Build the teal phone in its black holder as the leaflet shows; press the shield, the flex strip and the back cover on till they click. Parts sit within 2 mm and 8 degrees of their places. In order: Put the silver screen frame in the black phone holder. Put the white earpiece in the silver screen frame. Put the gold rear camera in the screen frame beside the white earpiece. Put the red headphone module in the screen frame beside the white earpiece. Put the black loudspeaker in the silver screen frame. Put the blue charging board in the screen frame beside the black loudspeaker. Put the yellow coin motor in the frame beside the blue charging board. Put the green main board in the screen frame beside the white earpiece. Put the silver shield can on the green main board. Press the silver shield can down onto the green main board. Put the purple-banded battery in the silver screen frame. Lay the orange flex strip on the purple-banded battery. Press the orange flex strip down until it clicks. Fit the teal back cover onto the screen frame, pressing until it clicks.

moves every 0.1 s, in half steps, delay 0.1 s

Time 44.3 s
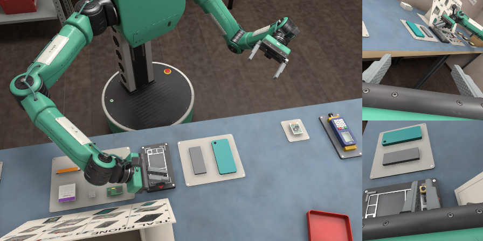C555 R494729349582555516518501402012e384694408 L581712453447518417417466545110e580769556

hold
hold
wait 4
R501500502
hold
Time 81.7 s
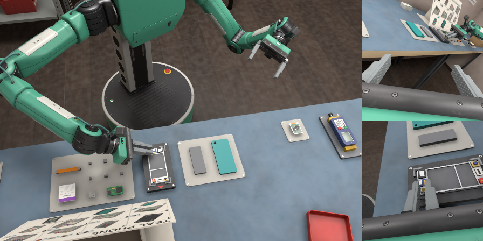C555 R480730374582556515517501401009e360690420 L581712453447518417417466545110e580769556

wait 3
R501504502
R501500502499500504510
R501498502499500503507
hold
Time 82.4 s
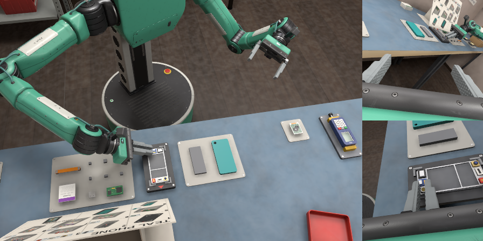C555 R480730374581556515517501402016e360690419 L581712453447518417417466545110e580769556

hold
hold
hold
R498486501500504500500
R495476497500510500540
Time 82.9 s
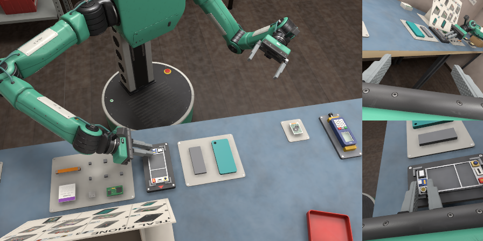C555 R480730374581557515517501402016e360690419 L581712453447518417417466545110e580769556

R490470489500524500540
R483474480500534500540
R479480473500538500525
R475490470500538500500
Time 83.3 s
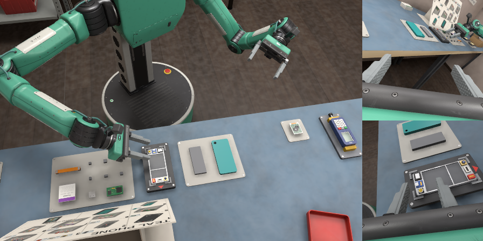C555 R478726371582557502502501400056e356689422 L581712453447518417417466545110e580769556

R477494470500540500500
R475496468500540500500
R475496468498540501500
R475496468497540499500
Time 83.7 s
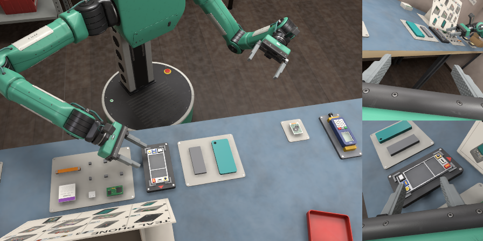C555 R473725364579557479474501404062e351689426 L581712453447518417417466545110e580769556

R475498470499540498500
R475498468500540500500
R475496468500540500500
R475496468500540500500e505492496
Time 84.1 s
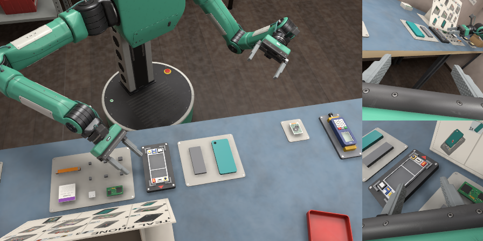C555 R468725357570557457447501415062e349689428 L581712453447518417417466545110e580769556

R475496468498540501500e506488494
R475496468497540499500e511494490
R475498470499540498500
R475498470500540500500
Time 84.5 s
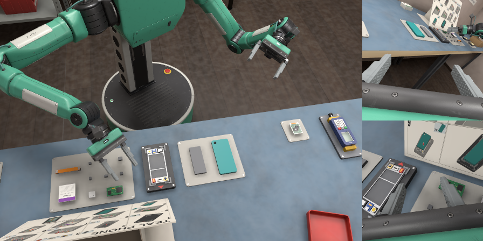C555 R462724350555556438425500434062e350688427 L581712453447518417417466545110e580769556

R475496470498540501500
R474498471497540499500
R474504473499540498500
R477510476500538500500
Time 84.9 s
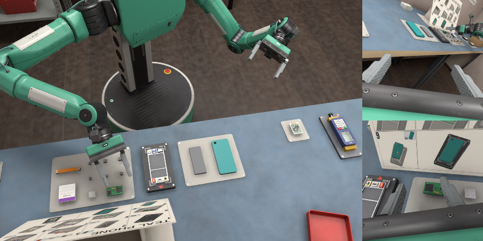C555 R457725343535556425409500458062e354687424 L581712453447518417417466545110e580769556

R486510484498530501500
R491510492498522501500
R496506499500512500500
hold
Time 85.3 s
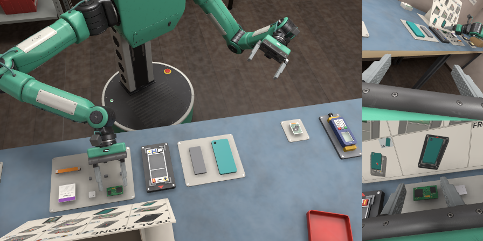C555 R454727339517555419402500479062e359687420 L581712452447518417417466545110e580769556

hold
hold
R503506501
R503516501
R503518501
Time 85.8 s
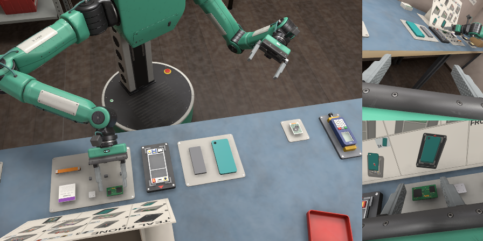C555 R453728339516556419402500481062e360687420 L581712453447518417417466545110e580769556

R501514502500500500494
R501508502
hold
Re507494496
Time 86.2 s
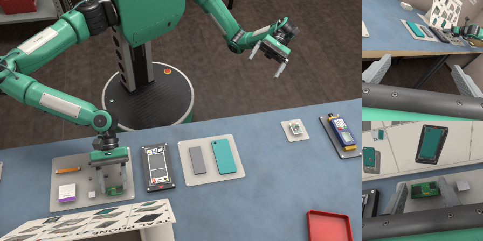C555 R454732339516556419402500481056e360688419 L581712453447518417417466545110e580769556

R499498503500500500494
hold
R499500503500500500494
R501496502
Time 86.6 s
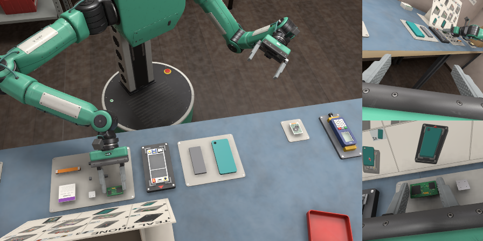C555 R454732339516556419402500481050e360687419 L581712453447518417417466545110e580768556

hold
R501498502
R501500502500500500494
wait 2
R501488504
R506476504
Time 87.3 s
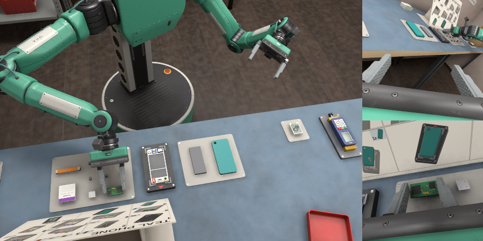C555 R454732339516556419402500481049e360687419 L581712453447518417417466545110e580768556

R518462511
R535458518
R557470525e542480475
R572484533
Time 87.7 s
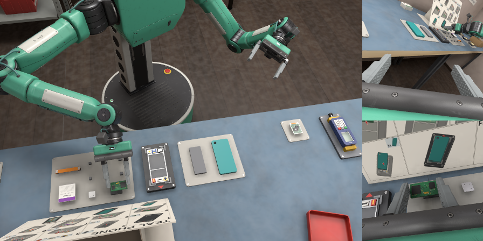C555 R459725341516556419402500481049e363686418 L581712453447518417417466545110e580768556

R579494535
R579496535
R579500535e570490469
R575502534e571488472
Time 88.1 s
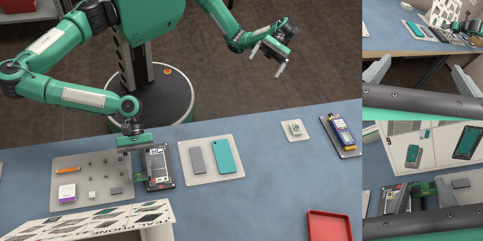C555 R475725348516556419402500481049e375683412 L581712453447518417417466545110e580769556

R560506529e558492479
R540512520
R520514510
R508514506497500499500
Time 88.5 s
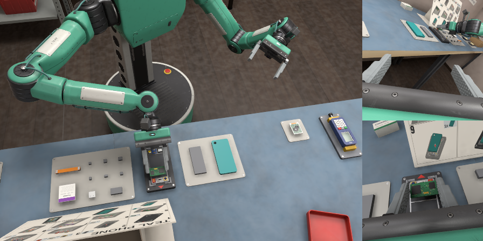C555 R487727353515556419402500481049e386681407 L581712453447518417417466545110e580768556

R503508503
R501504502500500500500
hold
R499500503
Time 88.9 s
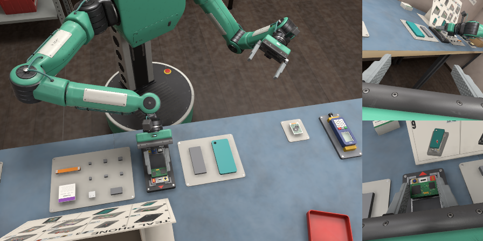C555 R487729353515556418402500481049e388682407 L581712453447518417417466545110e580769556

hold
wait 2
R500500500
R498502501
R499502503
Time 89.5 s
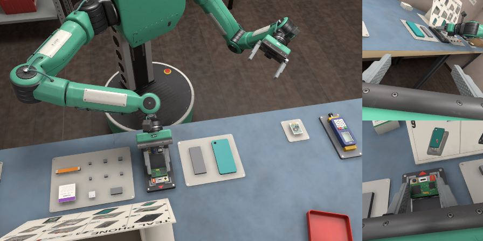C555 R487729353516556418402500481049e388683407 L581712453447518417417466545110e580769556

R499502503
R501504502
R501506502
hold
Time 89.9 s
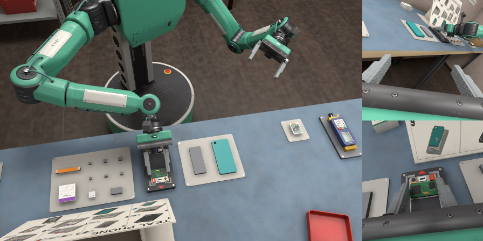C555 R487731353516556418402500481049e388683407 L581712453447518417417466545110e580769556

hold
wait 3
R498498501500500500510
R498498501500500500507
hold
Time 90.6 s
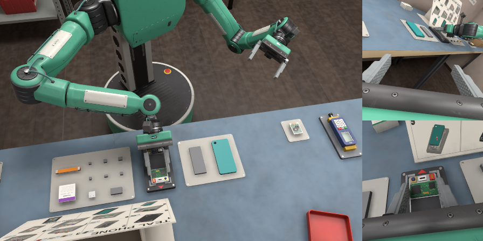C555 R487731353516555418402500481052e388683407 L581712453447518417417466545110e580769556

R501498502
hold
hold
hold
R496486501
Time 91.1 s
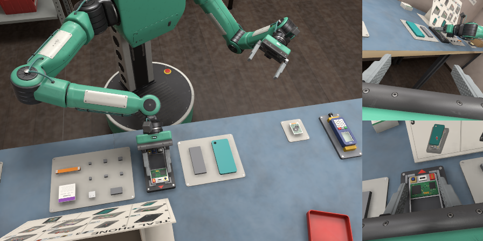C555 R487731353515556418402500481056e388683407 L581712453447518417417466545110e580769556

R492474501500500500494
R475468494
R454470488
R428480480e439496524
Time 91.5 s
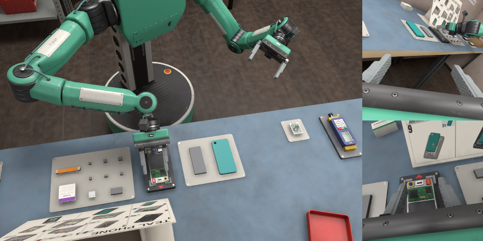C555 R484727352515556418402500481056e385682407 L581712453447518417417466545110e580769556

R411490473
R401496469
R401498469500500500494
R401498469
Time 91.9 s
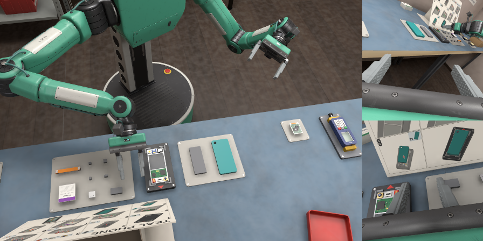C555 R465725346516556418402500481044e370684414 L581712453447518417417466545110e580769556

R403498469500500500494
R404498471
R407500474500498500494
R428504480
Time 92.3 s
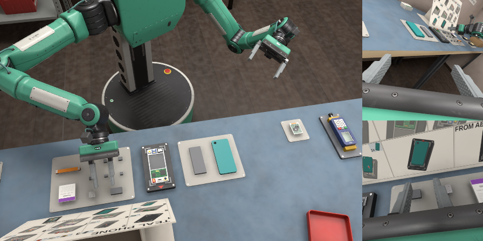C555 R445725339516556419402501481032e355688424 L581712453447518417417466545110e580769556

R451508487
R477512493
R489512499
hold
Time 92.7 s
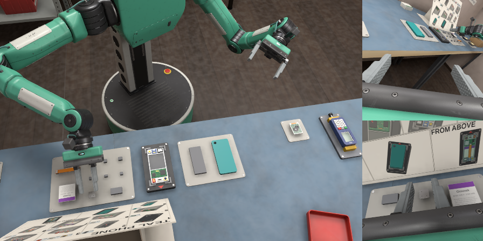C555 R436727336517556419402501480032e348690430 L581712453447518417417466545110e580769556

R499500503
hold
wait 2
R505500503498502501500
R508502504498504501500
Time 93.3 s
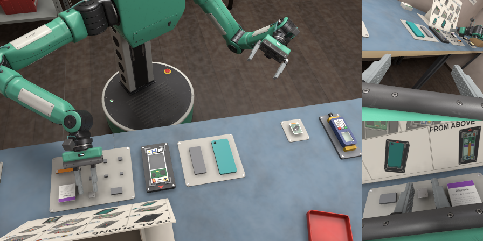C555 R435728336517556419402501480032e348691430 L581712453447518417417466545110e580769556

R507506502
R503510503e509494495
R501512502
R501510502500500500494
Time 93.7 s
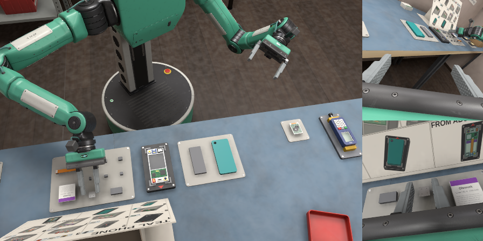C555 R436731336515555418402500482032e349690429 L581712452447518417417466545110e580769556

R499508503
R499502503
hold
R501498502500500500474
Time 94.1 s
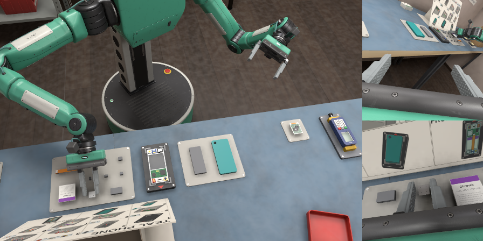C555 R436732336515556418402500482026e349690428 L581712453447518417417466545110e580769556

hold
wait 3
R501498504
R501500504
hold
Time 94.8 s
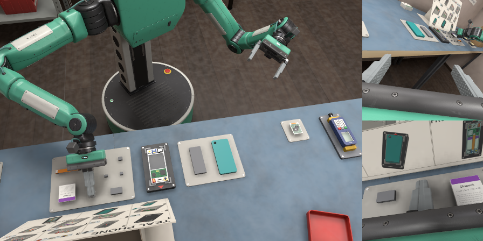C555 R436733336515556418402500482000e349690428 L581712453447518417417466545110e580769556

hold
R499496503500500500532
hold
hold
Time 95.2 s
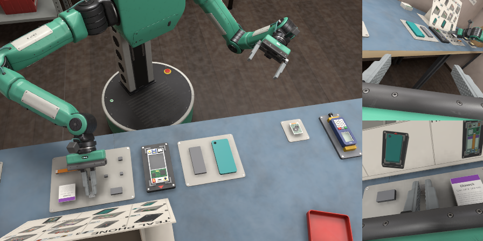C555 R436733336515556418402500482021e349690428 L581712453447518417417466545110e580769556

R501496502
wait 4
R501488502
R501478502
R499472504
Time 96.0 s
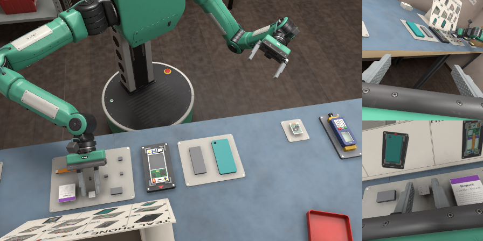C555 R436732336515556418402500482032e349690428 L581712452447518417417466545110e580769556

R499474504
R501482502
hold
hold
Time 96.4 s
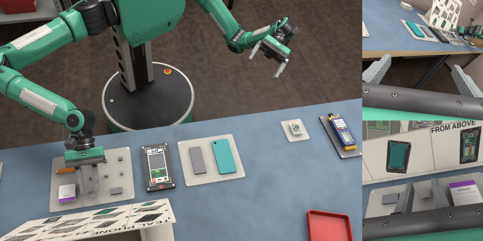C555 R436728336515556418402500482032e349690429 L581712453447518417417466545110e580769556

hold
R501508502
R501520502
R501522502
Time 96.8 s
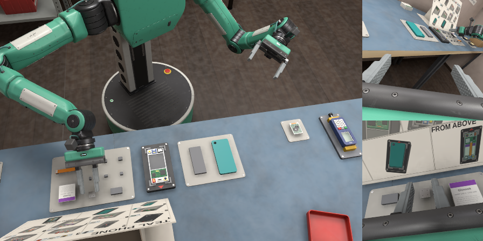C555 R436729336515556418402500482032e349690429 L581712453447518417417466545110e580769556

R501514502500498500494
R499506504
R499502503
hold
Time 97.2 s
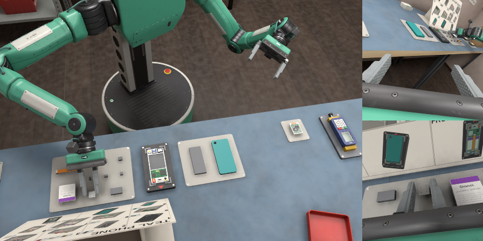C555 R436732336516556419402500481026e349690429 L581712453447518417417466545110e580769556

R501498502
R501496504500500500474
hold
R501496502
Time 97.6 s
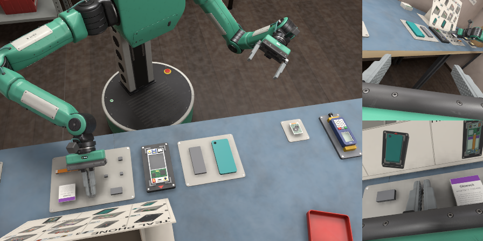C555 R436733336516556419402500481000e349690429 L581712453447518417417466545110e580769556

hold
hold
R501498502
R501500502
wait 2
R499498503500500500532
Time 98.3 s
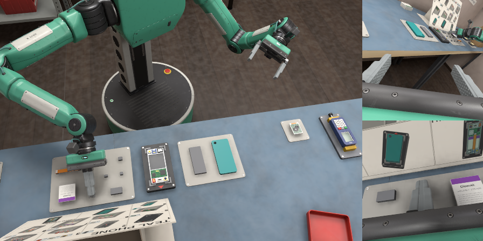C555 R436733336516556419402500481000e349690428 L581712453447518417417466545110e580769556

R499496503
hold
hold
hold
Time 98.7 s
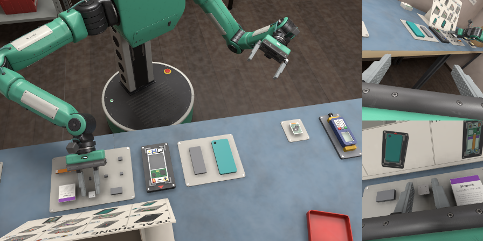C555 R436733336516556419402500481032e349690429 L581712453447518417417466545110e580769556

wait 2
R501486504
R501478504
R499474503
R499476503
